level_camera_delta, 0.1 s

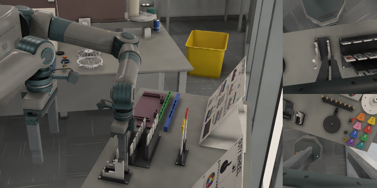R -244 589 841, 0 100 0, -9 0 -100, 128. L -52 841 1124, 0 100 0, 25 0 97, 7. Base. Camera 921, 1 46 89, 100 -2 0

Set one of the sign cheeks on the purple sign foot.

R500500500500500500500 L501466500500500500493 B500500500
